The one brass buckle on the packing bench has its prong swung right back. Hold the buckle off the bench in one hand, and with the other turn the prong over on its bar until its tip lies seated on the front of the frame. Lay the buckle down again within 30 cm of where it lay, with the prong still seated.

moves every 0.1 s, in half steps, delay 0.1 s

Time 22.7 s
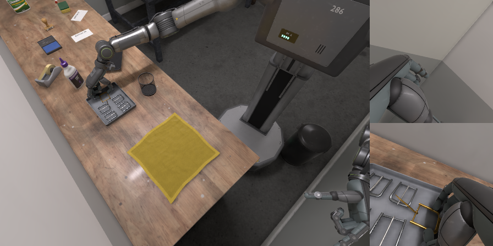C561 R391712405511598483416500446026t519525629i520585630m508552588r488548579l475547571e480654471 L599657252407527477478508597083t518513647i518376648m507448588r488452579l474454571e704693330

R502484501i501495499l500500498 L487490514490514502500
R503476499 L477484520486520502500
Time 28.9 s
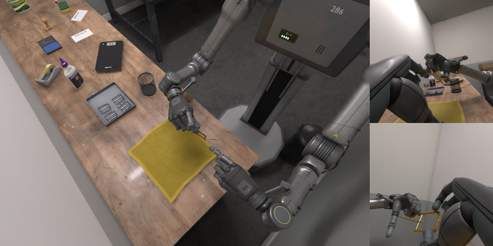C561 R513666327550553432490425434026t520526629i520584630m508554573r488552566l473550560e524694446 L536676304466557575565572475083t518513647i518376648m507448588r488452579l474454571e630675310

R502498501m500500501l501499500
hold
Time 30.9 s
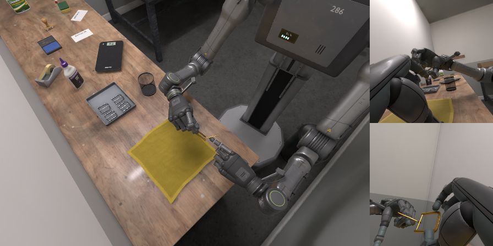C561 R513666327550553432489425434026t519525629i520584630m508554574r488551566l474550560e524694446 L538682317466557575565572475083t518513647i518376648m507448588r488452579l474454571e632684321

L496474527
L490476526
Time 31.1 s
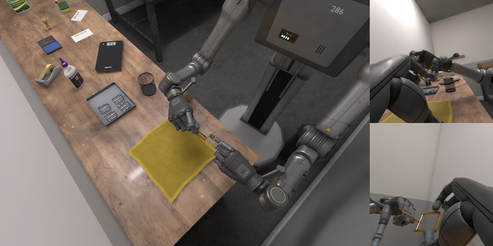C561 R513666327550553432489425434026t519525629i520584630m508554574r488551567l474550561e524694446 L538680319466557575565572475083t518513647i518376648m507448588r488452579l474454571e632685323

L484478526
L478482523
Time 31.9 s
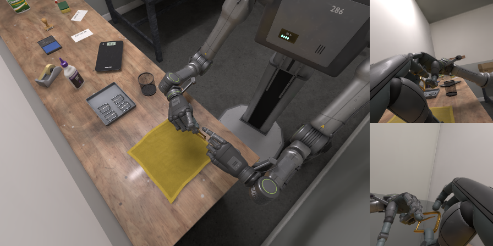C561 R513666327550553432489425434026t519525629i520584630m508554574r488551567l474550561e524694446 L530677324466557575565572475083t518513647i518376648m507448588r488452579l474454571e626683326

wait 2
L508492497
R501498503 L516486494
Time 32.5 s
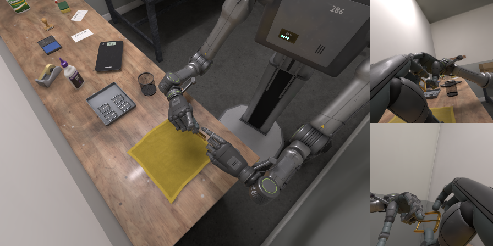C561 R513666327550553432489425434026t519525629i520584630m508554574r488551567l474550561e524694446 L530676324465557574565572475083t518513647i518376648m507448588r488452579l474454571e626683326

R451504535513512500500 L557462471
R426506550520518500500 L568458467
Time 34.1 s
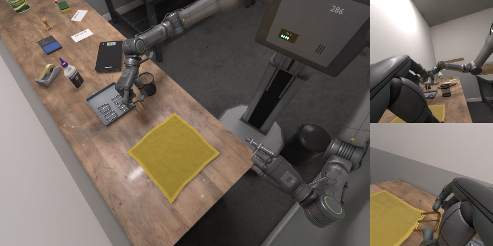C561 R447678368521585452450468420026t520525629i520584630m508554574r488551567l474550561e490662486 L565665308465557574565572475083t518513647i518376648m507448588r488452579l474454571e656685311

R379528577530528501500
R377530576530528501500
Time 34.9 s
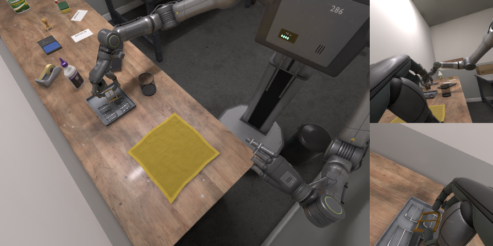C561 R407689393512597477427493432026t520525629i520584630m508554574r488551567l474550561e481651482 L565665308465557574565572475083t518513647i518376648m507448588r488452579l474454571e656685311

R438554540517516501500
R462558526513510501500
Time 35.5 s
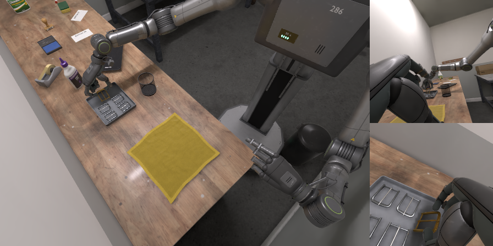C561 R393702402510599487420501440026t520525629i520584630m508554574r488551567l474550561e479651473 L565665308465557574565572475083t518513647i518376648m507448588r488452579l474454571e656685311

R493522515t499514495i503485494m500500499r500501498l500501499
R493522515t499511496i502488495
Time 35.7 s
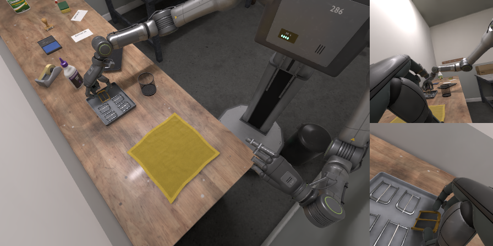C561 R393704402510599488420500440026t520525629i520584630m508554574r488551567l474550561e479652472 L566665308465557575565572475083t518513647i518376648m507448588r488452579l474454571e656685311

R495520511r500500499
R498520510m500500501l500499500
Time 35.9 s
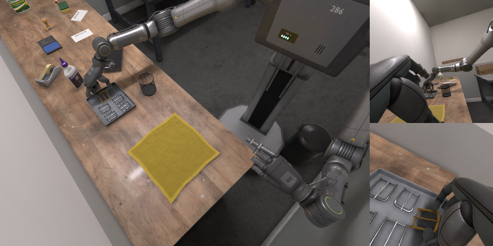C561 R392706404510599488420500440026t519525629i521584630m508554573r488552565l474551560e479652472 L566665308465557574565572475083t518513647i518376648m507448588r488452579l474454571e656685311

R499518506
R502518505
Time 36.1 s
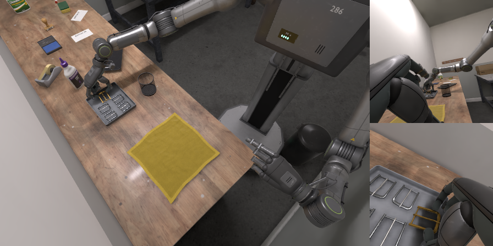C561 R391708404510599488420500440026t519525629i520584630m508554573r488552565l473551559e479652471 L565665308465557575565572475083t518513647i518376648m507448588r488452579l474454571e656685311

R503514503
R503508503
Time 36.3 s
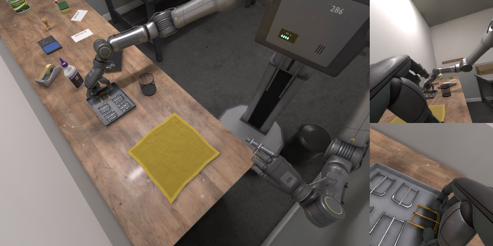C561 R391710405510599488420500440026t519525629i520584630m508554574r488552565l473550560e480653471 L565665308465557575565572475083t518513647i518376648m507448588r488452579l474454571e656685311

R503504503
hold
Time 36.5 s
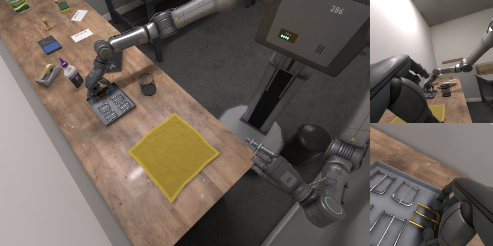C561 R391711405510599487420500440026t519525629i520584630m508554574r488552565l473550560e480653471 L565665308465557575565572475083t518513647i518376648m507448588r488452579l474454571e656685311

Rt501512496i502487495r500500501l501500501
R502500501t501514495i502485494m500499500
Rt501517494i503483493
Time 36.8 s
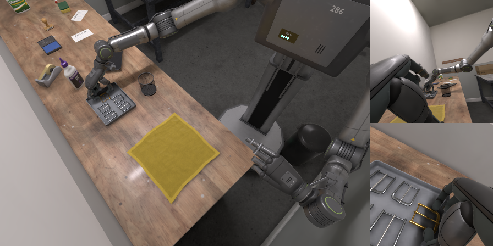C561 R391711405509599487420500440026t520525629i520584630m508554574r488552566l474550560e480653470 L566665307465557575565572475083t518513647i518376648m507448588r488452579l474454571e656685311

Rt501519493i503481491
Rt501515495i502484494
R504496502t500505498i500494498
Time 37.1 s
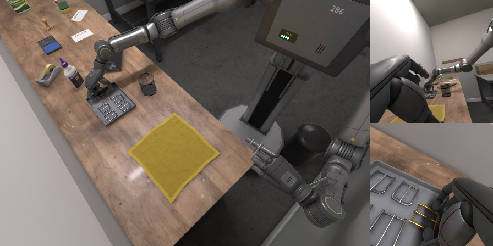C561 R391711405509599487420500440025t520525629i520584630m508553574r488552566l474550560e480653470 L566665308465557575565572475083t518513647i518376648m507448588r488452579l474454571e656685311

R504494502t500499500i500501500
R504490502
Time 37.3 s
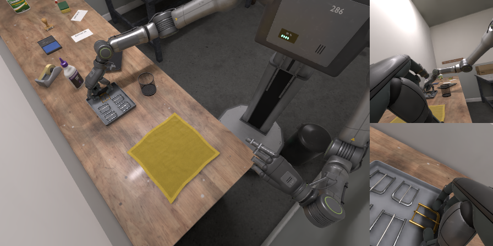C561 R391711405509599488420500440025t520525629i520584630m508553574r488552566l474550560e480653470 L565665308465557575565572475083t518513647i518376648m507448588r488452579l474454571e656685311

R504486502t500498500
R504484500t500498500i500503500m500500503r500499502l500499502
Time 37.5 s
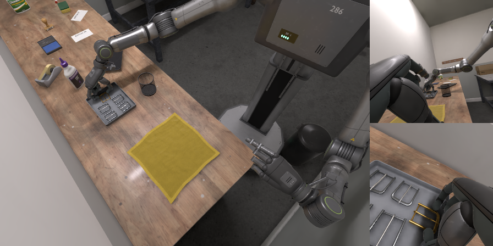C561 R391711405510599488420500440026t520525629i520585630m508553574r488552566l474550560e480653471 L565665308465557575565572475083t518513647i518376648m507448588r488452579l474454571e656685311

R504484500t498495504i499506503m500499507r500497504l501497503
R503484499t497495507i498508507r500497508l501498507
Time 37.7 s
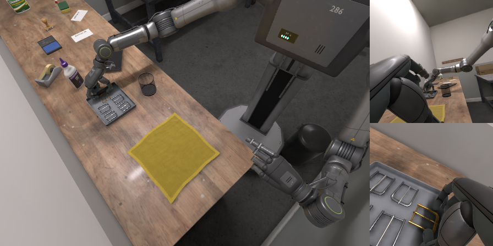C561 R391710405510599488420500440029t520523629i520587630m508553576r488551568l474549562e480653471 L565665308465557575565572475083t518513647i518376648m507448588r488452579l474454571e656685311

R503480499t497497505i498505506m500500507r500500505l500500505
R504472502497500503500m500500507r500499503l500499503
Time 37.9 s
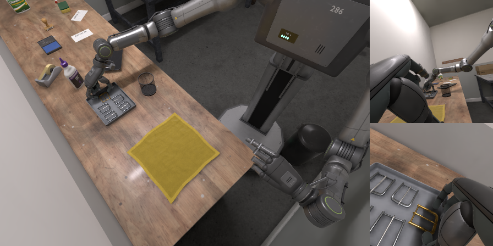C561 R391709405510599488420500440035t517519634i519593635m508552581r488548573l474547566e480653471 L566665308465557575565572475083t518513647i518376648m507448588r488452579l474454571e656685311

R506460505494500508500t500499501r500500502l500500502
R508450510488500517500t500499501m500499504r500500502
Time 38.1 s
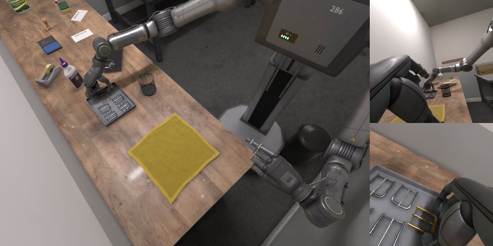C561 R391707405509599487420499440036t516519635i518593637m508552586r488549574l474547567e479652472 L565665307465557575565572475083t518513647i518376648m507448588r488452579l474454571e656685311

R511438514480500524500t501499501r500500502l501500502
R514434517476500529500t501500500r500500502l501499503
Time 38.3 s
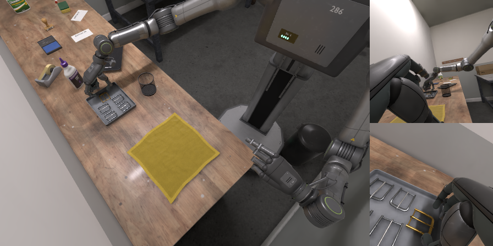C561 R391703406504599484420494441036t517518636i518593637m508552588r488549575l474547568e480652476 L565665307465557575565572475083t518513647i518376648m507448588r488452579l474454571e656685311

R515432520472500533500r500500502l501500502
R516432518472498533500r500500502l500500501
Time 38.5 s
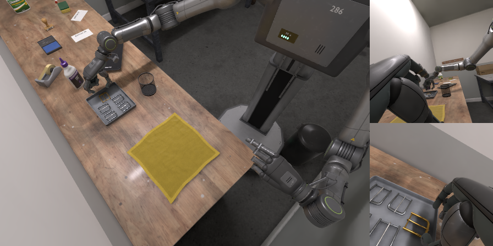C561 R391698407496597478421484441036t518518636i518593637m508551588r489549577l475546570e482651483 L565664308465557575565572475083t518513647i518376648m507448588r488452579l474454571e656685311

R514436517472498531500r500499502
R514446513477498527500
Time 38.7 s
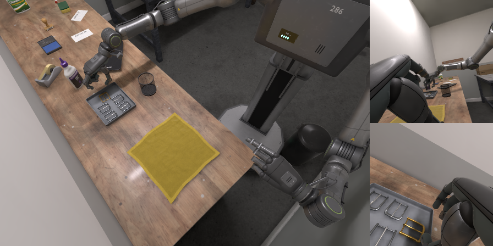C561 R392693408487595470423472443036t518518636i518593637m508551588r489549578l475547571e484650491 L566665308465557575565572475083t518513647i518376648m507448588r488452579l474454571e656685311

R511460509482500520500
hold
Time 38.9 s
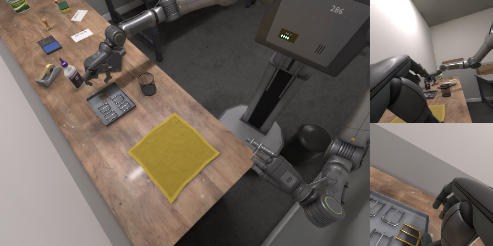C561 R392689409481592465426463444036t518518636i518593637m508551588r489548579l474547571e486649497 L566665308465557575565572475083t518513647i518376648m507448588r488452579l474454571e656685311

R505486503
hold
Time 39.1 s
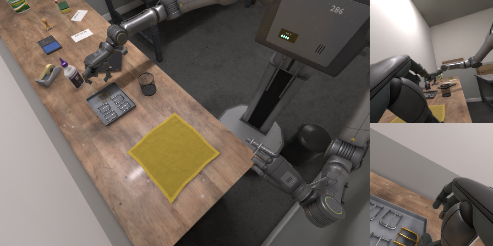C561 R393687409478590462427459446036t518518636i518593637m508551588r489548579l474547571e487649500 L566665308465557575565572475083t518513647i518376648m507448588r488452579l474454571e656685311

hold
hold
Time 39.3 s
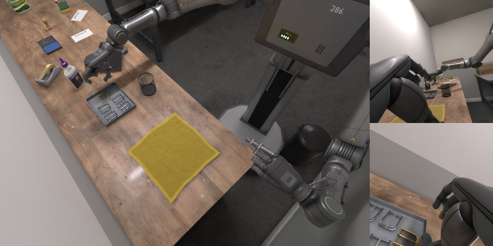C561 R393686409477590462427458446036t518518636i518593637m508551588r489548579l474547571e487648500 L565665307465557575565572475083t518513647i518376648m507448588r488452579l474454571e656685311

hold
hold
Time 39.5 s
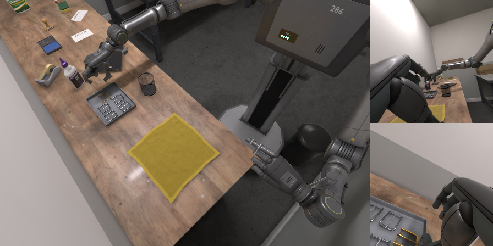C561 R393686409477590462427458446036t518518636i518593637m508551588r489548579l474547571e488648501 L565665308465557575565572475083t518513647i518376648m507448588r488452579l474454571e656685311

R504496500
hold
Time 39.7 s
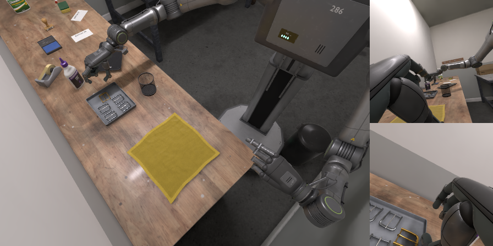C561 R393686409477589462427458446036t518518636i518593637m508551588r489548579l474547571e488648501 L565665308465557575565572475083t518513647i518376648m507448588r488452579l474454571e656685311

hold
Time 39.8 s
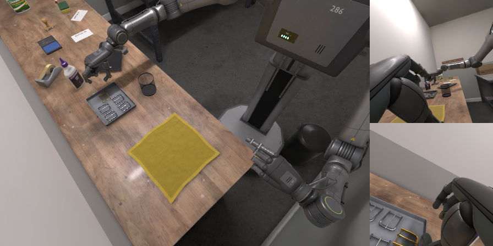C561 R393686409477589462427458446036t518518636i518593637m508551588r489548579l474547571e488648501 L565665308465557575565572475083t518513647i518376648m507448588r488452579l474454571e656685311

R504496500
hold
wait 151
done
